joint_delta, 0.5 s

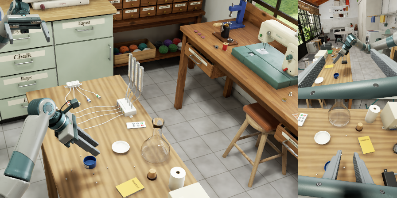R joints 37 48 -26 125 -144 100 50, 642 -374 138, 62 -13 -77, -20 -98 0, 33. L joints 48 34 -20 117 -66 65 -22, 523 55 390, -2 -100 -9, -100 1 9, 128. Torso joints 711. Camera 357 -1319 1072, 37 72 -58, 91 -42 6

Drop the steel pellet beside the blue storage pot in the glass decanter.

R479444444364444401463495 L500500500501500500500500
